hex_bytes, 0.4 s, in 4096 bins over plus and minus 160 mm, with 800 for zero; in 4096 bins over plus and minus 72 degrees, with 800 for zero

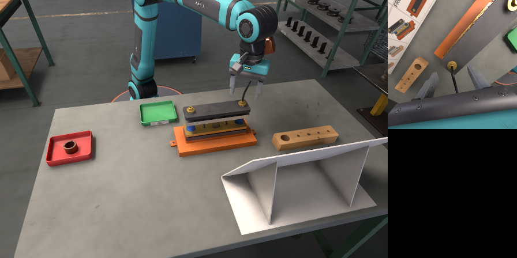R 171 480 677, 0 100 1, -92 0 38, 70. Camera 668, 1 69 73, 100 -1 0

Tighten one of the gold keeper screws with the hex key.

6F86948098008138D15C9
